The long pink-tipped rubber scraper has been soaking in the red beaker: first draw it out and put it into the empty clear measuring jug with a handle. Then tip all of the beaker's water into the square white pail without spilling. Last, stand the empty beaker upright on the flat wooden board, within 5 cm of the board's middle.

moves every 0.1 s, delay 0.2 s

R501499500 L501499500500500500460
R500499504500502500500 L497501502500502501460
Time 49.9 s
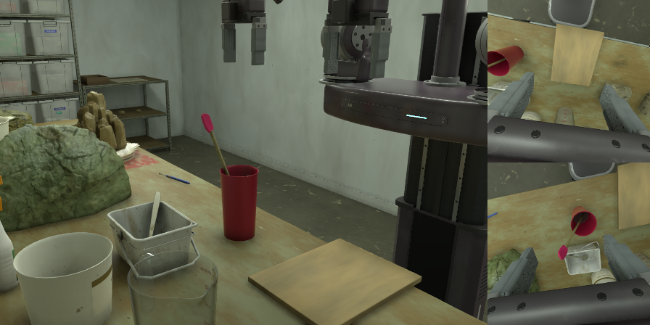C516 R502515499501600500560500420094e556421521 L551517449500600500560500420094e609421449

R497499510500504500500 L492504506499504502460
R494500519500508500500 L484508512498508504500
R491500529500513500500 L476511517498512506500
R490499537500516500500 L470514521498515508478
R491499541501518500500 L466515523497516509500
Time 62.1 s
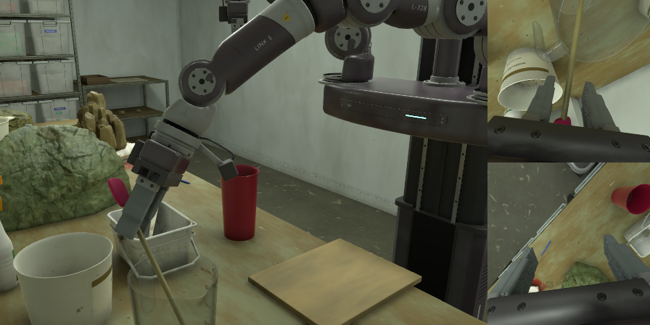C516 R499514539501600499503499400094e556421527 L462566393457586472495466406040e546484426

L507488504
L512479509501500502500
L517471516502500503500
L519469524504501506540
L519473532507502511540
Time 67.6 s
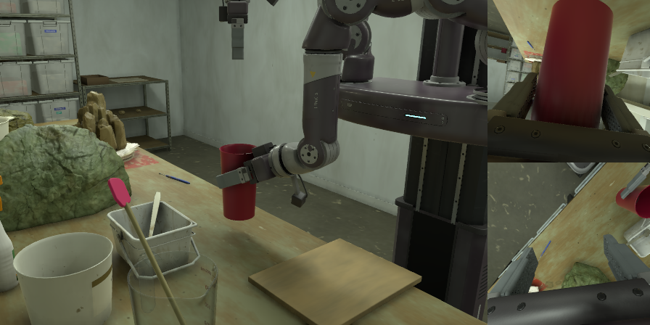C516 R499514539501600499503499400094e556421526 L497576485429542556438500422086e547484452

L495497499505497499500
L490495498508494499500
L486494497511492498500
L484493496513491497500
L483493495514490497500
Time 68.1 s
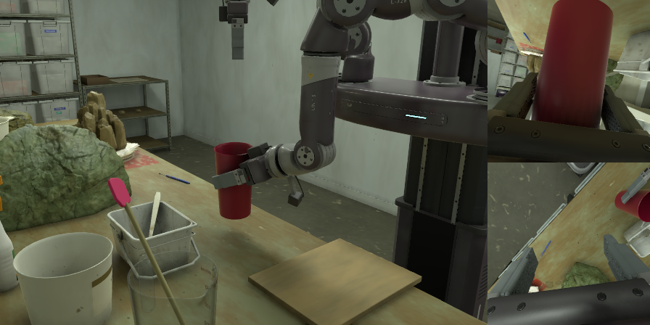C516 R499514539501600499503499400094e556421526 L494576485427540556442507419086e546485452

L483493495514489497500
L483492495514489497500
L483492496515490497500
L483493496515490497500
L483493495514490496500
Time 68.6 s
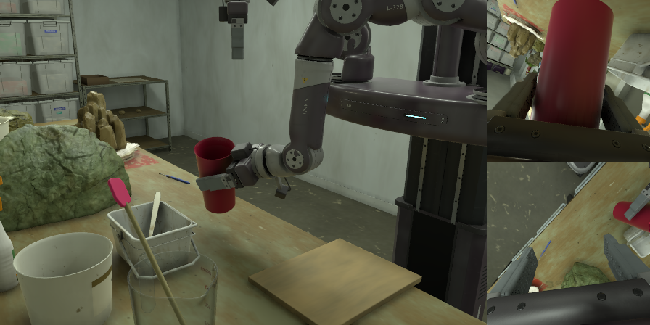C516 R499514539501600499503499400094e556421526 L484573483419531550459531414086e545488452

L482492494514490496500
L482493494515489497500
L483493495515489497500
L483492495514490497500
L484493495514490497500
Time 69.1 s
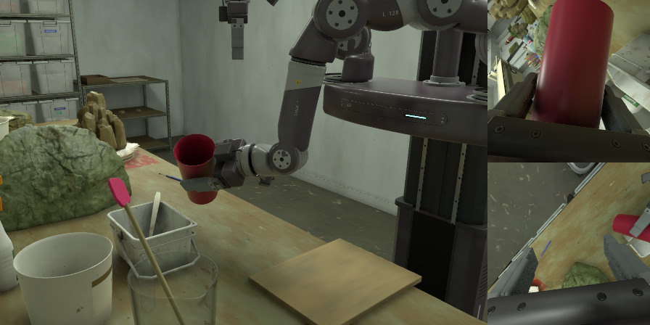C516 R499514539501600499503499400094e556421526 L472569480412524541480559422086e545490454

L484494495514489497500
L483493494514489497500
L484494495514490497500
L486494496513492497500
L490494497510494498500
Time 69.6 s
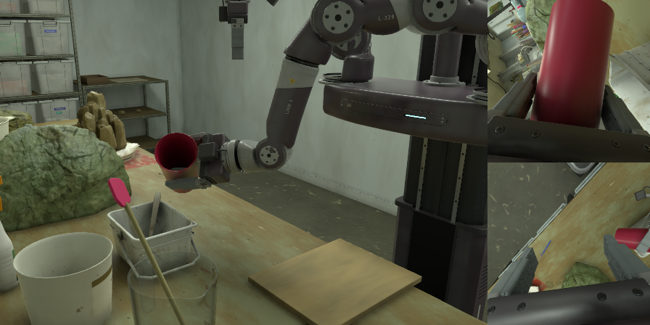C516 R499514539501600499503499400094e556421526 L463567478407521530496577436086e544492457

L495496497506496499500
L498498498503497499500
hold
hold
L502498500
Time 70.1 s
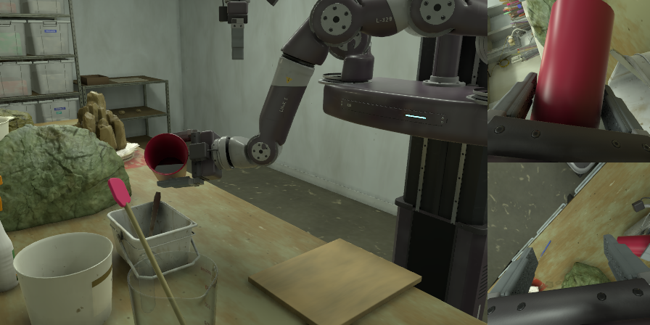C516 R499514539501600499503499400094e556421526 L457566476405521523506586449086e544492459

hold
hold
L502500500503500501500
L502501499506500502500
L501503499508500502500
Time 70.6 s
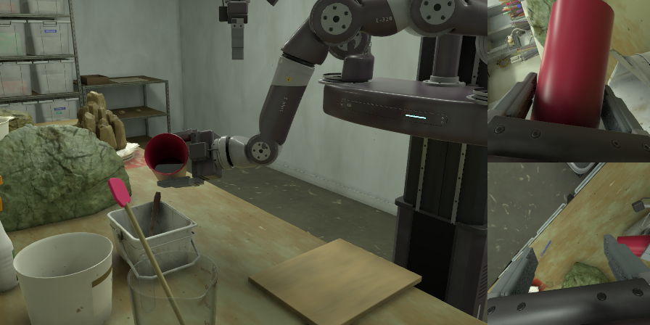C516 R499514539501600499503499400094e556421526 L457565476405521523506586449086e544492459

L501503499509500502500
L502503498510500501500
L502502498509500501500
L502501499506500501500
L502500500503500501500
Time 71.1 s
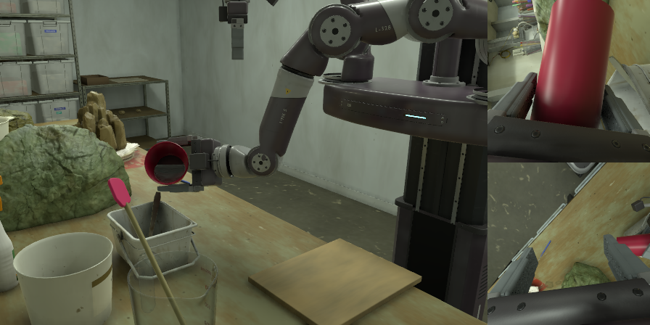C516 R499514539501600499503499400094e556421526 L457568476404515525505593463086e543497458

L502500500502500501500
L501500500503500501500
hold
L502499499502500500500
L502499499502500500500
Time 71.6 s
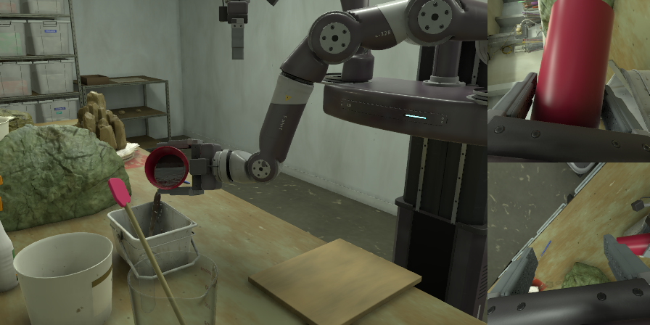C516 R499514539501600499503499400094e556421526 L457569476404512526503595469086e543500457

L502499499502500501500
L502499500502500501500
L501499500
L501499500502500500500
L502499499
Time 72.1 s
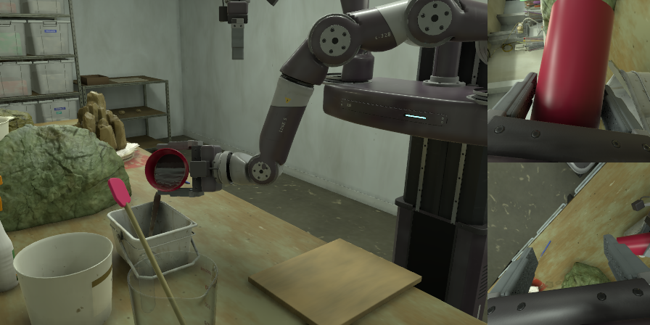C516 R499514539501600499503499400094e556421526 L457569476404511527503596472086e543501457

L502499499
L502499499502500501500
hold
L502500500502500500500
L501500500
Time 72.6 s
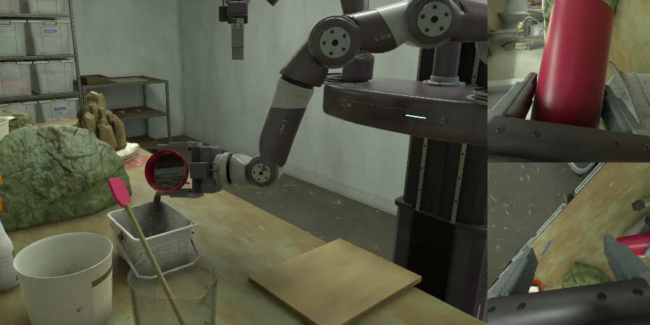C516 R499514539501600499503499400094e556421526 L457569475404510527503597475086e543502457

L501499500501500500500
L502499499502500501500
hold
L502499499502500501500
hold
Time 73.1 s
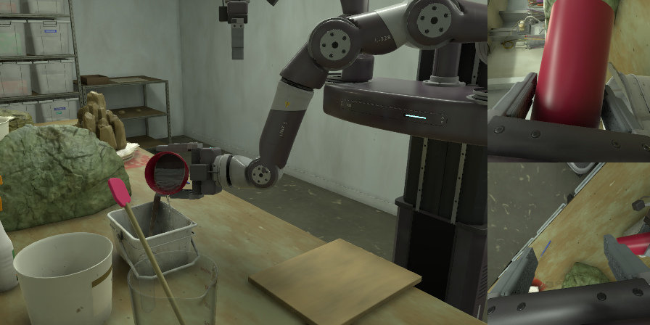C516 R499514539501600499503499400094e556421526 L457570475404509527503597477086e543503456

L501498500502500500500
L501498500502500500500
L502498499502500501500
L502498499502500501500
L502498499502500500500
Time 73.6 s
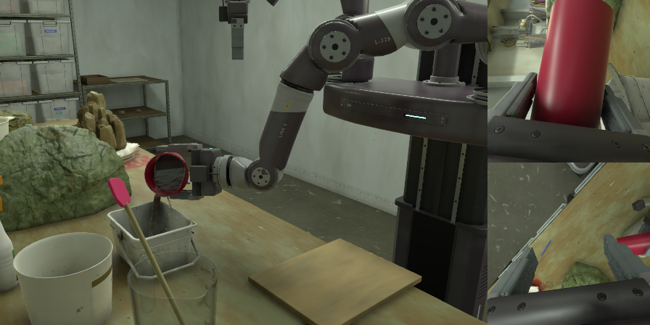C516 R499514539501600499503499400094e556421526 L457570475404508527502598480086e543503456

L502499499502500500500
L502499499502500501500
L501499499502500501500
L501498499503500500500
L502498499
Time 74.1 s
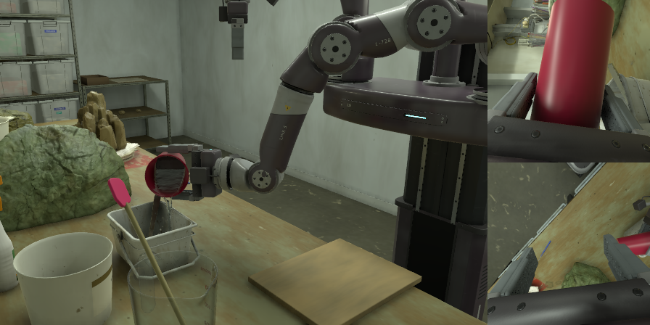C516 R499514539501600499503499400094e556421526 L457570475404506528502599484086e543504456

L502498499502500501500
L502498499503500501500
L502498499503500501500
L502498499503500500500
L502498499503500500500
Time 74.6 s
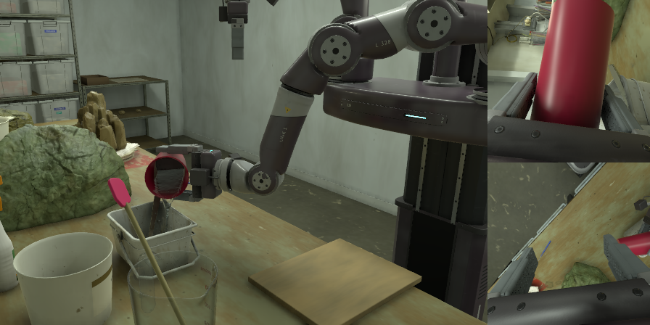C516 R499514539501600499503499400094e556421526 L457570474404504528501599489086e543505455

L501498499503500501500
L501498499503500501500
L502498499504500501500
L502497499504500501500
L502497498505500501500
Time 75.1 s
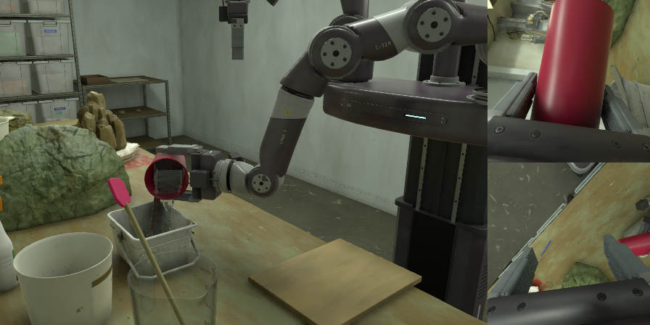C516 R499514539501600499503499400094e556421526 L457569474404502528501600494086e543506455

L502497497506500501500
L502497497507500501500
L502496497509500501500
L502495496510500501500
L503494494512500502500
